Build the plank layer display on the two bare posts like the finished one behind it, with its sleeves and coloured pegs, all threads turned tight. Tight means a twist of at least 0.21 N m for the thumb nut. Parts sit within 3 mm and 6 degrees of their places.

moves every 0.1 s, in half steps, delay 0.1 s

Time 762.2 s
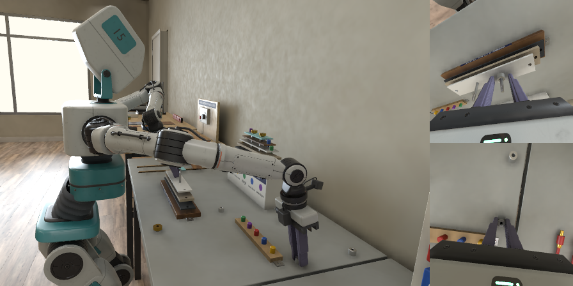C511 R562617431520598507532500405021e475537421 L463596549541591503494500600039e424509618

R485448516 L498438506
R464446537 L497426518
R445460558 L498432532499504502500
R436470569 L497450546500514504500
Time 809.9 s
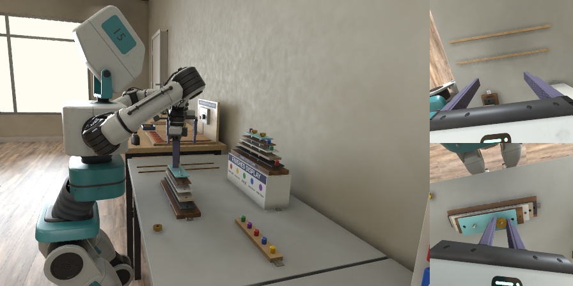C511 R461586549500600500507500600028e477498479 L458576628500600500595500532128e387520650

R500500500500550500500
R500500500500520500500
hold
hold
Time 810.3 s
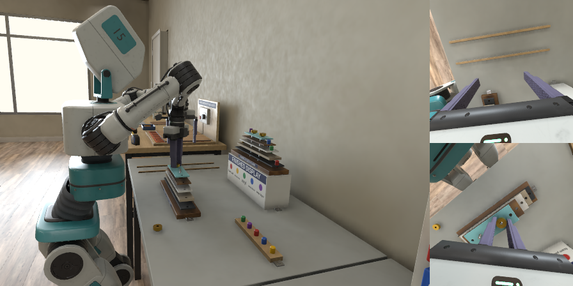C511 R461586549500600500543500590029e475494480 L458576628500600500595500532128e387520650

R500500500500530500500
R500500500500560500500
R500500500500570500500e481476505
R500500500500566500500
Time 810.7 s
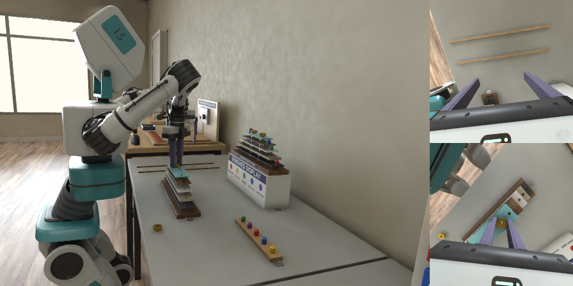C511 R461586549500600500562500579028e474493480 L458576628500600500595500532128e387520650

R500500500500542500500
hold
hold
R501500498500502500511
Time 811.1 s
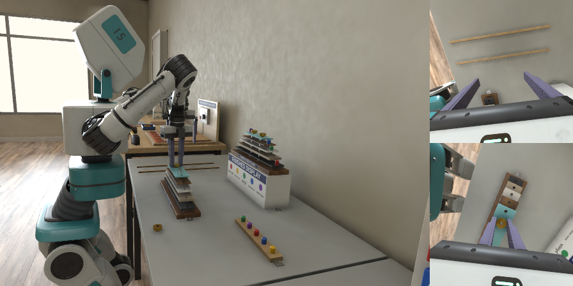C511 R461586549500600500583500556029e471490481 L458576628500600500595500532128e387520650

hold
hold
hold
hold
hold
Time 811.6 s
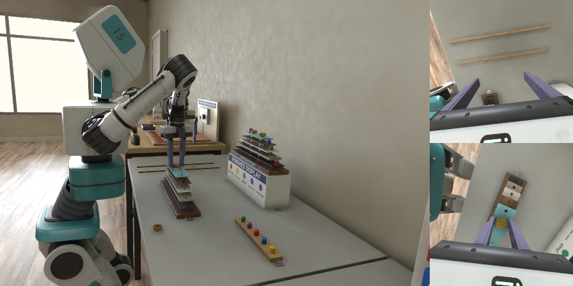C511 R461586549500600500583500556040e471490480 L458576628500600500595500532128e387520650

R500496500
R501472498
R503450493500498500500
R506454474502490501500
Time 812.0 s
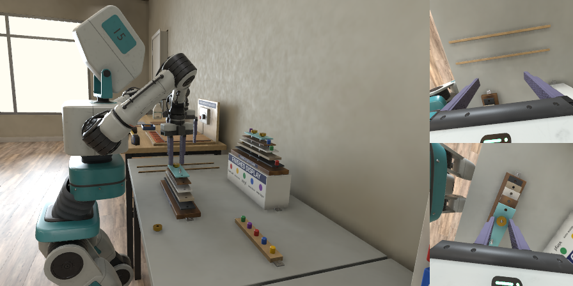C511 R461582549500600500583500556040e471489479 L458576628500600500595500532128e387520650

R512472453505482504513e507502429
R517488429508474507500e514518400
R519498410509468510500e520536381
R518506402509466510500e515548377
